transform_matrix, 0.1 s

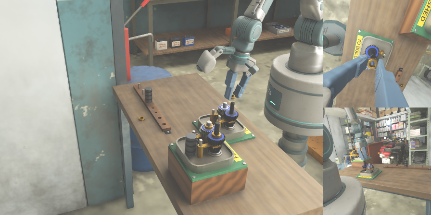R 455 238 964, 15 4 -99, 96 23 16, 24. Base. Camera 846 1301 1567, -11 -85 -51, -99 13 0
matrix: -0.228 0.961 0.154 0.455 0.974 0.225 0.035 0.238 -0.001 0.158 -0.987 0.964; gripper: 0.024
base: 0.000 0.000 0.000

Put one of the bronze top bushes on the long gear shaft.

matrix: -0.228 0.960 0.161 0.453 0.974 0.225 0.033 0.247 -0.005 0.165 -0.986 0.957; gripper: 0.014
